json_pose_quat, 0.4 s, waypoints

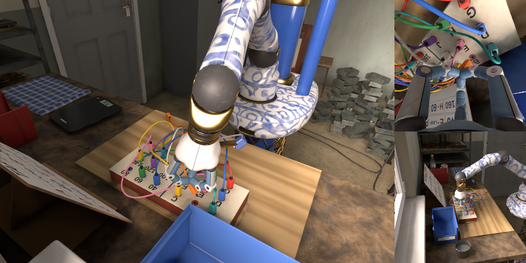R 628 51 102, -4 -20 -98, 94 33 -10, 1, tips 0 -9 133, 5 3 130, -8 6 133. Base. Camera 968 263 521, -71 -41 -58, -52 85 3
{"arm": {"position": [0.628, 0.051, 0.102], "rotation": [0.043, 0.572, 0.814, -0.094], "gripper": 0.001, "thumb": [0.000, -0.009, 0.133], "index": [0.005, 0.003, 0.130], "middle": [-0.008, 0.006, 0.133]}, "base": [0.000, 0.000, 0.000]}

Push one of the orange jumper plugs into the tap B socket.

{"arm": {"position": [0.631, 0.051, 0.091], "rotation": [0.048, 0.572, 0.813, -0.092], "gripper": 0.000, "thumb": [0.000, -0.002, 0.128], "index": [0.001, 0.001, 0.127], "middle": [0.000, 0.000, 0.127]}}
